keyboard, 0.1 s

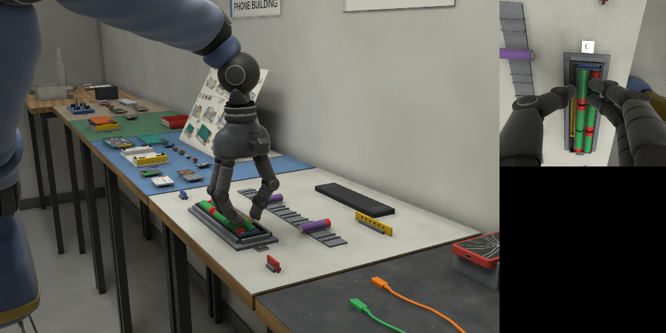R -21 352 996, 1 100 -1, -90 0 -44, 19, tips 0 -22 176, 15 19 178, -15 19 178. Base. Camera 402, -1 25 97, 100 3 0

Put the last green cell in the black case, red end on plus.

> d5 r2 w3 z2 index 0 1 -1 middle 0 1 -1
